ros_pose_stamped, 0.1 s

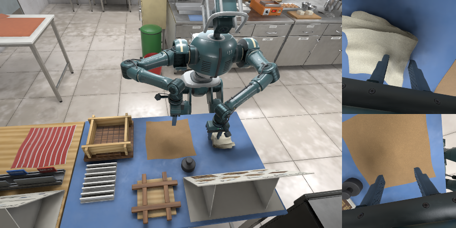R 411 -293 138, 0 -1 -100, -100 8 0, 60. L 471 -68 26, -1 0 -100, -2 -100 0, 40. Base. Camera 1058 -423 862, -68 12 -72, 13 99 4
right_pose: {position: {x: 0.4108, y: -0.2925, z: 0.1376}, orientation: {x: 0.679, y: -0.734, z: 0.004, w: 0.004}}
right_gripper: {position: 0.0602}
left_pose: {position: {x: 0.4714, y: -0.0685, z: 0.0263}, orientation: {x: -1.000, y: 0.010, z: 0.006, w: 0.001}}
left_gripper: {position: 0.0399}
base: {forward: 0.0000, left: 0.0000, turn_left: 0.000}

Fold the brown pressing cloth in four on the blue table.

right_pose: {position: {x: 0.4109, y: -0.2924, z: 0.1378}, orientation: {x: 0.679, y: -0.734, z: 0.005, w: 0.003}}
left_pose: {position: {x: 0.4712, y: -0.0896, z: 0.0363}, orientation: {x: -1.000, y: 0.014, z: 0.006, w: 0.002}}
left_gripper: {position: 0.0599}
base: {forward: 0.0000, left: -0.0001, turn_left: 0.000}
